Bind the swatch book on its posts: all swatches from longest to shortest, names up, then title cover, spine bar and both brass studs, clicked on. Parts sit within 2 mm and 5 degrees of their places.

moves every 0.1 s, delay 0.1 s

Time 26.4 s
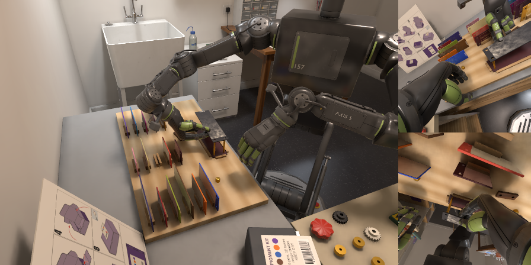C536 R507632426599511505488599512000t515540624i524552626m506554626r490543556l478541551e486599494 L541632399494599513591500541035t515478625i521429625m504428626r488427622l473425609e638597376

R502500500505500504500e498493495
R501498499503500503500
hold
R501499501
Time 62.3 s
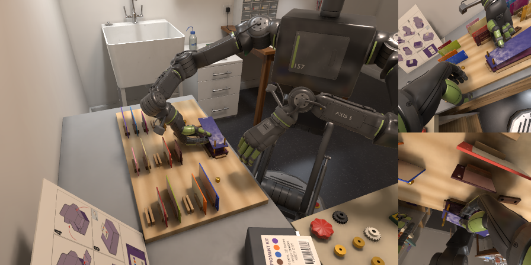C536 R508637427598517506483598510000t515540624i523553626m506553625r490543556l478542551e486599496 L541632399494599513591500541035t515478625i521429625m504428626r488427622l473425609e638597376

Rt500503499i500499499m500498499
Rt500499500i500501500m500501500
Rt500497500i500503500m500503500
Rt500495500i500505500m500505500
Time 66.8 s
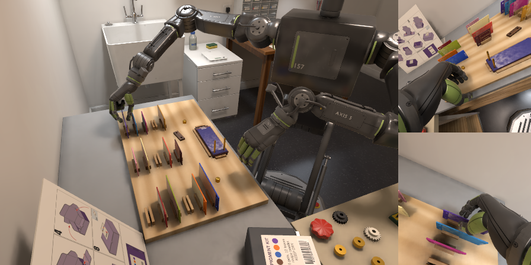C536 R429636454508594468406496465013t515533624i524561625m506561625r490540566l478539559e489564538 L541632399494599513591500541035t515478625i521429625m504428626r488427622l473425609e638597376

hold
Rt500504500i500496500m500495500
hold
Ri500495500m500494499
Rt500503500i500495500m500494499
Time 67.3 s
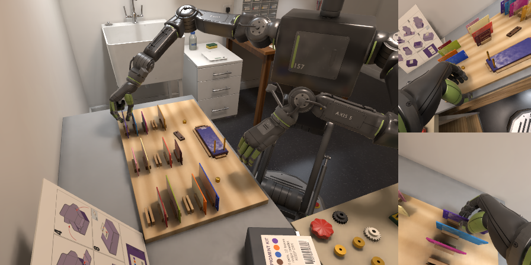C536 R429636454508594468406496465005t515537624i524557625m506556625r490540566l478539559e489564538 L541632399494599513591500541035t515478625i521429625m504428626r488427622l473425609e638597376

Rt500503500i500495500m500495500
Rt500503500i500495500
Rt501503499i500499499m500499499r500500499
Rt501508497i499498498m499497497r500500497l501500498
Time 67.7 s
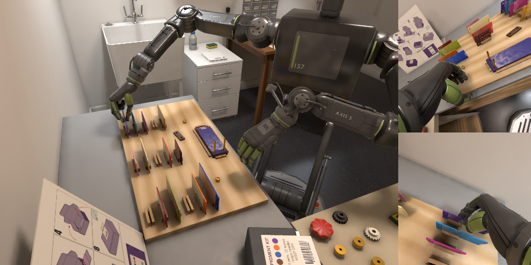C536 R429636454508594468406496465000t515537625i524553626m507553626r490540566l478539559e489564538 L541632399494599513591500541035t515478625i521429625m504428626r488427622l473425609e638597376

Rt502513495i498496497m499495496
Rm499494497r500500497l501500497
Ri499494498m500493497r500500497
Rt501511496r500500497l500500498
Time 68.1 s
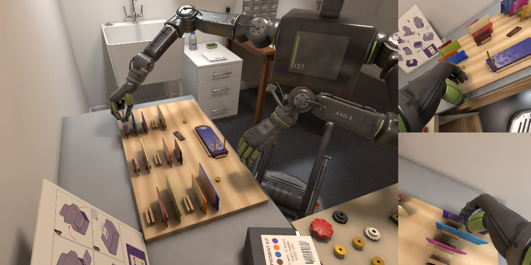C536 R429636454508594468406496465000t515539623i523553625m506553625r490540562l479539556e489564538 L541632399494599513591500541035t515478625i521429625m504428626r488427622l473425609e638597376

R501498501r500500497l500500498
Rr500500497l500500498
R501495501
R502490500r500501497l500501498
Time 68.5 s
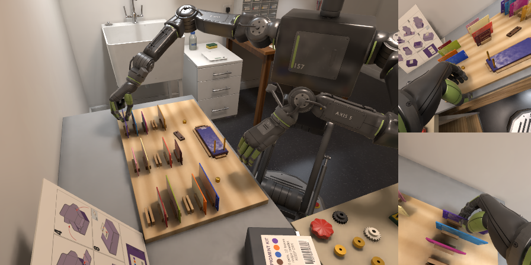C536 R429635454508594468406496465000t515539623i524553625m507553625r490540559l479539554e489564538 L541632399494599513591500541035t515478625i521429625m504428626r488427622l473425609e638597376

R502479500
R502467500
R507460499501500498500r499501499l500501499
R516463495503500493500
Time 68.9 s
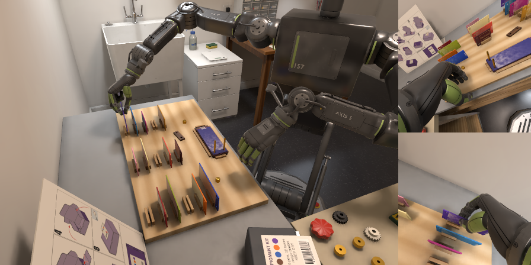C536 R430624454509595469406497465000t515539623i524553625m507553625r490541557l479541552e490560540 L541632399494599513591500541035t515478625i521429625m504428626r488427622l473425609e638597376

R527474490506500486500
R539488484509500480500i499495498r500501499l500501499
R547498481511501476500
R551501480511501475500
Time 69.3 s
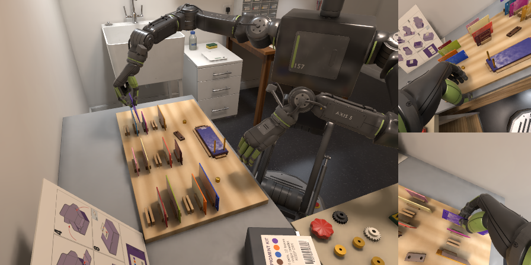C536 R445617448533592479409526467000t515539623i524553625m507553625r490542556l478542551e488567535 L541632399494599513591500541035t515478625i521429625m504428626r488427622l473425609e638597376

R552502480511501474500e487530469
R551502481512501474500
R551502480512501474500
R552503480512501474500
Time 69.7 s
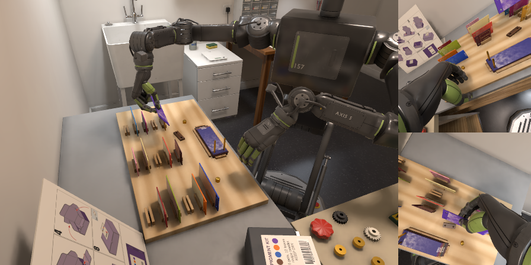C536 R468618441565575493426562476000t515539623i524553625m507553625r490542556l478542551e483578521 L541632399494599513591500541035t515478625i521429625m504428626r488427622l473425609e638597376

R552503480511501474500
R552504481511501474500
R551506482511501475500
R549507483511501476500
